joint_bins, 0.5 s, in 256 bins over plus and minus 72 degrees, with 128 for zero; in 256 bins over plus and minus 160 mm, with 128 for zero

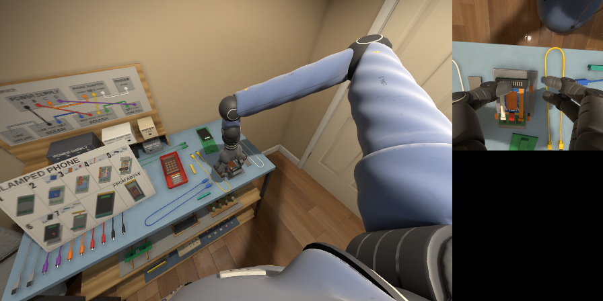R joints 102 38 -115 126 -71 -3 70, 595 -169 59, 1 -2 -100, -27 96 -2, 55, tips 0 -39 162, 15 38 166, -15 39 166. Torso joints 677. Base. Head -15 45. Camera 134 -26 694, 68 -17 -71, -25 -97 0

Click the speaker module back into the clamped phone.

129 128 129 128 127 129 128 95 128 127 130 128 128 128 128 128 128 128 128 128 128 128 128
